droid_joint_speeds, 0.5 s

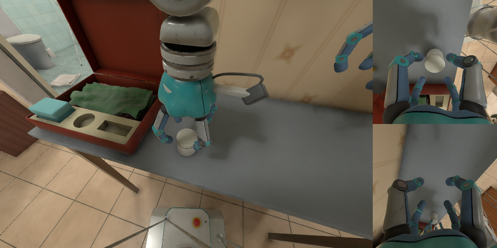R joints 72 78 -75 128 89 -78 -82, 359 -295 970, 0 1 -100, -83 55 1, 60, tips 0 -37 124, 36 0 123, 0 37 123, -37 0 123. L joints 80 20 -89 108 -105 78 -43, 303 7 870, 0 1 -100, -86 -52 0, 62, tips 0 38 124, 38 0 123, 0 -38 124, -38 0 123. Torso joints 481. Base. Head 2 50. Camera 153 3 1070, 64 2 -77, 3 -100 0

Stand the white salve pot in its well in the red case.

[0.00, 0.00, 0.00, 0.00, 0.00, 0.00, 0.00, 0.52, 0.000, 0.000, 0.000, 0.000, 0.000, 0.000, 0.000, 0.000, 0.000, 0.000, 0.000, 0.000, -0.08, -0.04, -0.09, -0.09, -0.10, -0.07, -0.03, 0.50, 0.000, 0.000, 0.000, 0.000, 0.000, 0.000, 0.000, 0.000, 0.000, 0.000, 0.000, 0.000, 0.000, 0.000, 0.000, 0.000, 0.00, 0.00]
